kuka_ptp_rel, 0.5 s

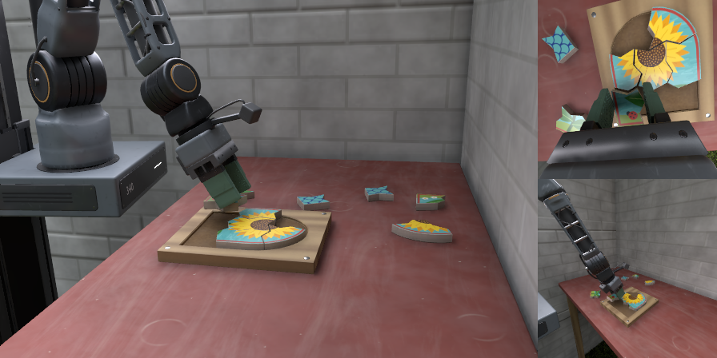R joints 35 18 135 87 13 68, 411 -193 921, 48 -6 -87, -13 -99 0, 46. Torso joints 519. Camera 563 -967 1176, -12 95 -29, 99 11 -3

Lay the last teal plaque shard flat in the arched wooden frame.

PTP_REL {A1 0.16, A2 2.66, A3 0.00, A4 11.21, A5 0.21, A6 -11.66}
GRIP(36.1)
